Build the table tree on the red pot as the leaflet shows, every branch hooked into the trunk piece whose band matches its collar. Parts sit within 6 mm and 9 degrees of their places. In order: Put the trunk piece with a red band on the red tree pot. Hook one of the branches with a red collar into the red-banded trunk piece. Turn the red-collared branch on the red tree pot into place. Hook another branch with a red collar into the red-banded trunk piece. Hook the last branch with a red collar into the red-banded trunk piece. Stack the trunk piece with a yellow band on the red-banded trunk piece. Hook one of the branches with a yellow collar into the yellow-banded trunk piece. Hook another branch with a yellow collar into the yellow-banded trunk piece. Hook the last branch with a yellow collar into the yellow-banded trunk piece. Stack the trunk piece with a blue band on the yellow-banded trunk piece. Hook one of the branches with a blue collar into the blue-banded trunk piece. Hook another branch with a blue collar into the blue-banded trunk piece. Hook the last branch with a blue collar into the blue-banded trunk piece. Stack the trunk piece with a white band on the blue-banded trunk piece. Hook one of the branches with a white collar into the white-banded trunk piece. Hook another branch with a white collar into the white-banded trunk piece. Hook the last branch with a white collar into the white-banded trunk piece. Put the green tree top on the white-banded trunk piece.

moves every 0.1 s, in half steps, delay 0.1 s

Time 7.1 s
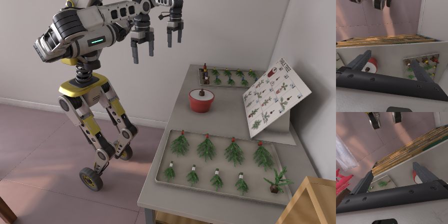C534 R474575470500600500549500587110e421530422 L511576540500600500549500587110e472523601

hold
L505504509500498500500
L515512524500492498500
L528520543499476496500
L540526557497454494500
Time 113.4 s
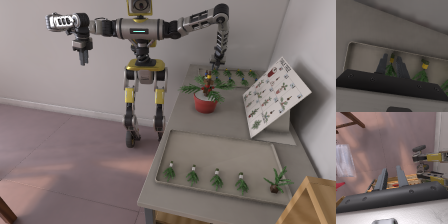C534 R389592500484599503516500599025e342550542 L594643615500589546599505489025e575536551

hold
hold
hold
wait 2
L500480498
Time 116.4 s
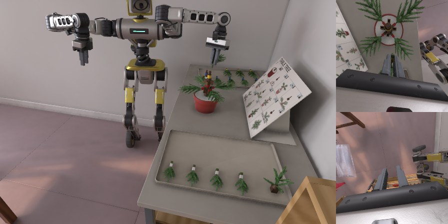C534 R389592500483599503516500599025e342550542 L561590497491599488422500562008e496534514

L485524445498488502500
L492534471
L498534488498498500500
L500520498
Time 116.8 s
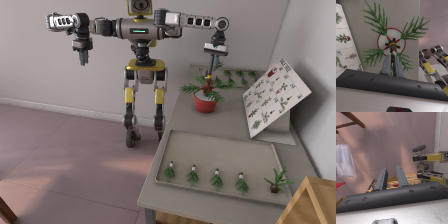C534 R389592500483599503516500599025e342550542 L558596486490598486417500555008e494539512

L500508502
hold
hold
hold
L502504498
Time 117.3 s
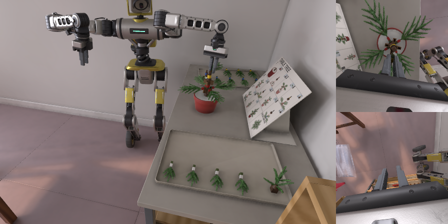C534 R389592500484599503516500599025e342550542 L558597486490598485416500555008e494539512

L502508498
L502510498
L500510498
L500512500
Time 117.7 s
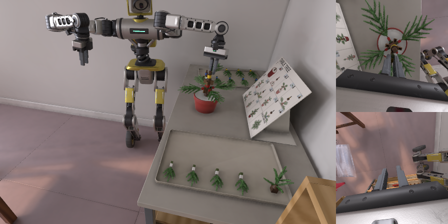C534 R389592500484599503516500599025e342550542 L559599486490598485416500555008e494540512

L500512500
L500510500
L500510500
L500512500
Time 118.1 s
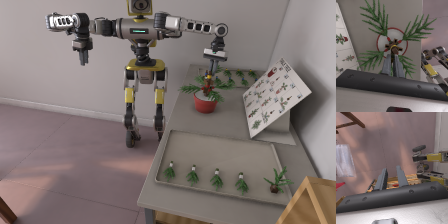C534 R389592500484599503516500599025e342550542 L559601486490598485416500555008e494541512

L500512500
L500510500
L500510500
L500508500
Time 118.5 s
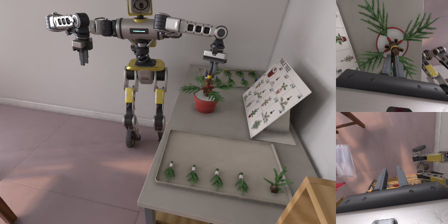C534 R389592500484599503516500599025e342550542 L559604486490598485416500555008e494543511

hold
hold
L500502500500500500517
hold
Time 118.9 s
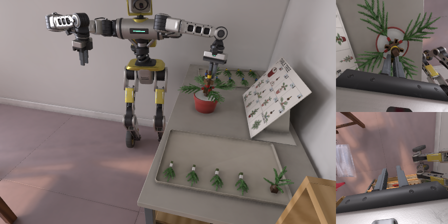C534 R389592500484599503516500599025e342550542 L559604486490598485416500555010e494543511

hold
hold
hold
hold
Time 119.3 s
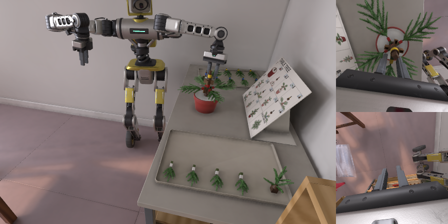C534 R389592500484599503516500599025e342550542 L559604486490598485416500555025e494543511

hold
hold
L502480502
L503458506
L508438517502506500500e507464511
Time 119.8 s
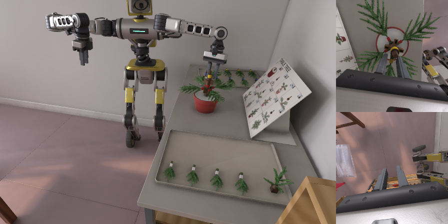C534 R389592500483599503516500599025e342550542 L559601486490598485416500555025e494541512

L516428532504514498500e512458513
L529434557503526496500e520458512
L538452580505538495500e528462511
L547472597507552495500e535468510
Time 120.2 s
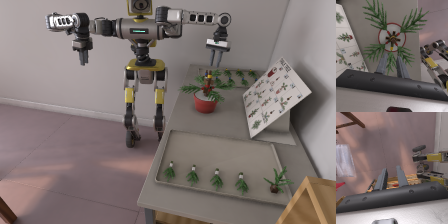C534 R389592500484599503516500599025e342549542 L564588495491599489425501566025e498532514

L550488607509562495500e541472509
L550502611511568495500e545474508
L550512611512570497500e547476508
L552516610512570498500e556476511
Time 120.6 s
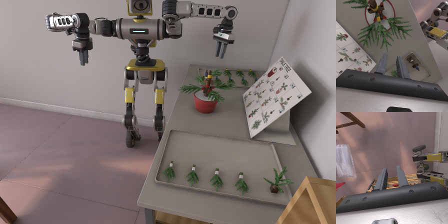C534 R389592500484599503516500599025e342550542 L575586518492600500463497593025e508526516

L552518610512568500500e560476515
L552518610512568502500e563476520
L552518608511570505500
L552518610511570507500
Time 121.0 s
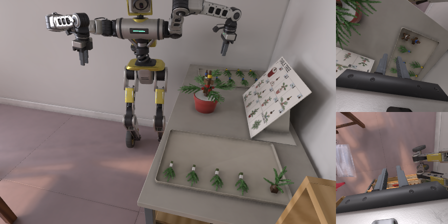C534 R389593500484599503516500599025e342550542 L586589542493599511513489599025e523521520

L552518610513568508500e571480533
L552518610513568510500e571480539
L552518608513568510500e571496535
L552520608514568512500e572516525
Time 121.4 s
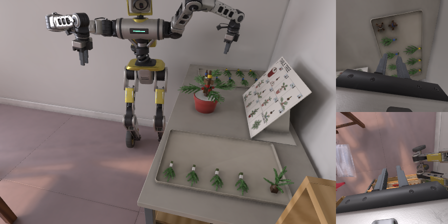C534 R389592500484599503516500599025e342550542 L597593565495597523560485579025e538517528

L552522608514566514500e575528523
L552530606514566518500e577536522
L549542603515566520500e576546525
L544558595515564520500e572548529
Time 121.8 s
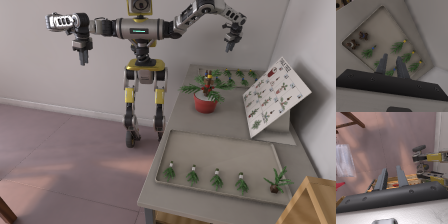C534 R389592500484599503516500599025e342550542 L608599588497594534591489539025e555525533

L539574584515560520500e566552530
L531588567512550519500e560556527
L523596552510538515500e552554528
L514592532505524507500
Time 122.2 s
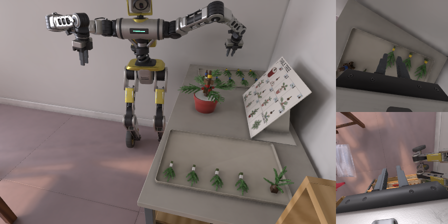C534 R389592500484599503516500599025e342549542 L616616605498590544600502499025e569536540

L508580517502512502500
L503558506
L502540502
L502520500
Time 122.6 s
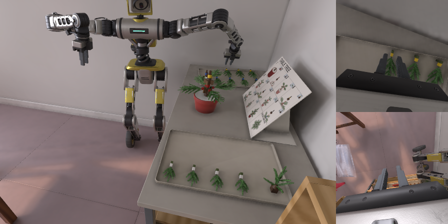C534 R389592500484599503516500599025e342549542 L617631609500589546599505491025e574543543

hold
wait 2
L500500500
L498508502
L499522508498502500500
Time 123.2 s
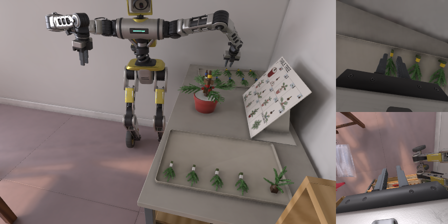C534 R389592500484599503516500599025e342549542 L617633609500589546600504491025e574543543

L502534512498504500500
L502540516
L500534514500502500500
L500524512500502500500
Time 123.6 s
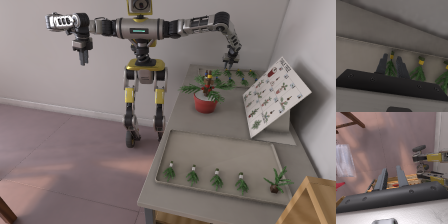C534 R389592500484599503516500599025e342549542 L617641612501589545599505489025e577547547

L501514508
hold
hold
L498500498500500500475
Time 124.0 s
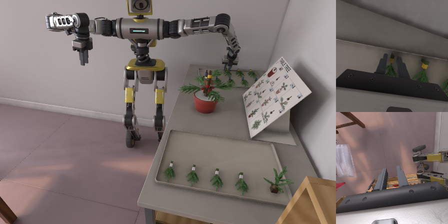C534 R389592500484599503516500599025e342549542 L618643613501589545599505489025e578548548

hold
L500500500
hold
hold
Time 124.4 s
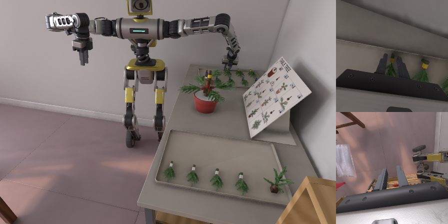C534 R389592500484599503516500599025e342549542 L617643613501589545599505489017e578548548

hold
hold
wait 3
L500478500
L500452498
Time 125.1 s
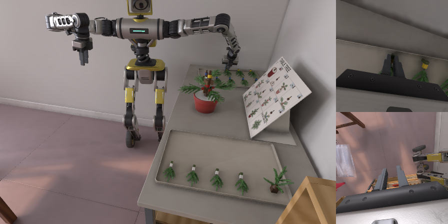C534 R389592500483599503516500599025e342549542 L617641613501589545599505488008e578547548

L497420490498502500500
L492398483
L484390466496504502500e449432464
L475394449494508503500e439430461
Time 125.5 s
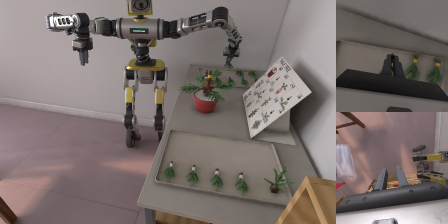C534 R389592500483599503516500599025e342549542 L616624610502590544599504487008e573539544

L467406430494510503500e426438453
L461420414494510503500e417448448
L455440401494508503500e411460449
L452454395492508503500
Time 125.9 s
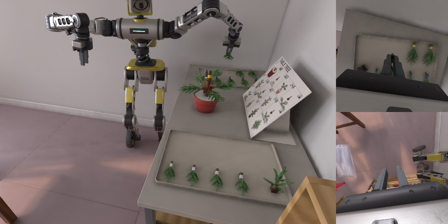C534 R389592500483599503516500599025e342549542 L607604591504592539598505479008e552523532

L450466389492510503500
L447472388492510503500
L447476386492510503500
L447476386492510503500
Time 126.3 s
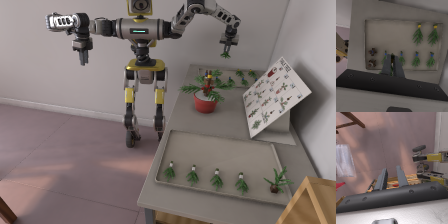C534 R389592500483599503516500599025e342550542 L596597567505594534596505471008e530520523

L447478386492510503500e409496481
L449478385492510503500e416498490
L449476385492510503500e421502494
L447476386494510503500e425504497
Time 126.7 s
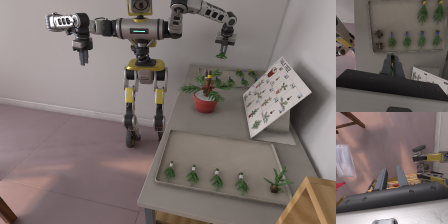C534 R389592500483599503516500599025e342550542 L584591543506596528593505464008e511520520

L449476383494512501500
L449476383492512501500
L449476385492510501500
L449476385492510501500
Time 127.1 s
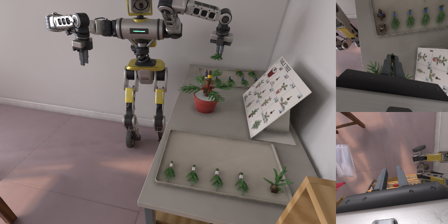C534 R389592500483599503516500599025e342550542 L572586519508597523590503456008e498522520

L447478386492510501500e472508502
L447478386492510501500e480506503
L449484385492510501500e489512495
L449496385492510501500e497520488
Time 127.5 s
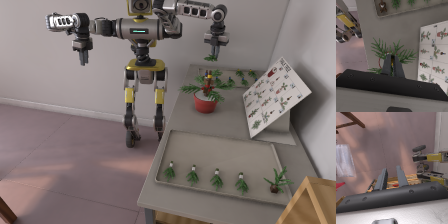C534 R389592500483599503516500599025e342550542 L560581494509598518586501449008e492525520

L455514399494508501500e502524484
L461532416496506501500e504530481
L477552442e504532481
L488564469e500532484
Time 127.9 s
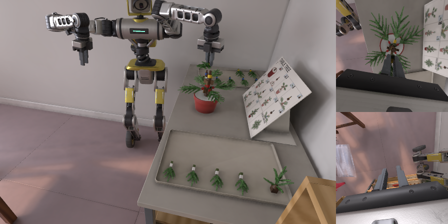C534 R389592500484599503516500599025e342549542 L551587476510598515584500445008e493531516

L497558488e499522490
L500544498e497516494
L502522502
L500506500
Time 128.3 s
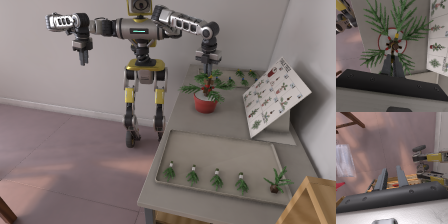C534 R389592500484599503516500599025e342550542 L551597475510598515584500445008e492535514

L500500500
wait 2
L502500502
L504502503498500500500
L504504503496500502500
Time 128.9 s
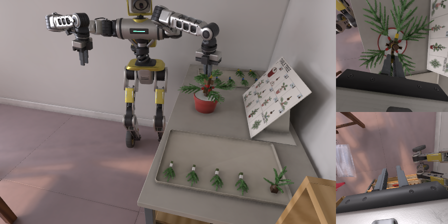C534 R389592500484599503516500599025e342550542 L551597475510598515584500445008e492535514

L502506502
L502508502
L500512500
L500512500
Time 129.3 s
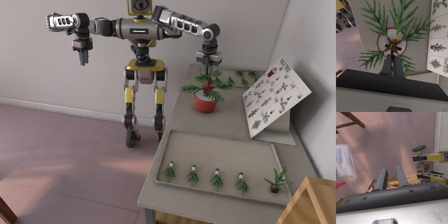C534 R389592500484599503516500599025e342550542 L552599475508599513584500445008e493535514

L500512500
L500512500
L500512500
L500512500
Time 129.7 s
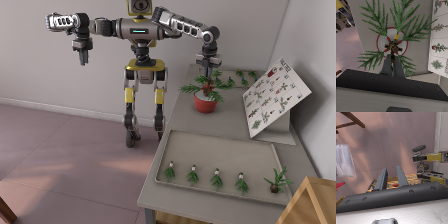C534 R389592500484599503516500599025e342550542 L552601475509599513584500445008e492536514

L498512500
L498512498
L500510498
hold
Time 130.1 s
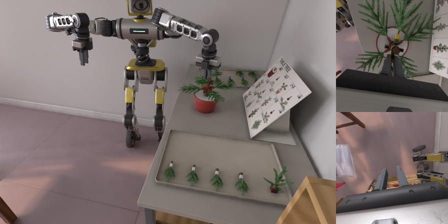C534 R389592500484599503516500599025e342550542 L552604475509599513584500445008e492538513

L500502500
hold
hold
L500500500500500500517
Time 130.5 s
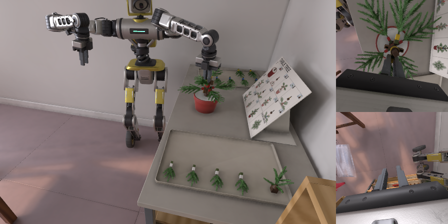C534 R389592500484599503516500599025e342550542 L552604475509599513584500445008e492538513

hold
hold
hold
hold
